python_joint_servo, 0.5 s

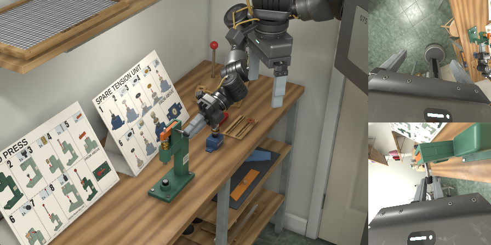R joints 58 48 -97 112 16 -41 -28, 599 -179 227, 82 38 -42, -32 -29 -90, 17. L joints 141 8 -144 63 -84 63 122, 576 262 618, 0 0 -100, 0 -100 0, 110. Torso joints 931. Camera 1035 1192 1189, -25 -80 -54, -96 29 0
right.servo_j([1.007, 0.840, -1.701, 1.962, 0.278, -0.713, -0.497])
right.gripper.move(0.017)
left.servo_j([2.468, 0.144, -2.518, 1.106, -1.466, 1.095, 2.133])
left.gripper.move(0.110)
torso.move(0.931)

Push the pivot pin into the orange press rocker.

right.servo_j([1.018, 0.853, -1.690, 1.937, 0.238, -0.686, -0.469])
right.gripper.move(0.000)
left.servo_j([2.468, 0.143, -2.521, 1.104, -1.466, 1.098, 2.131])
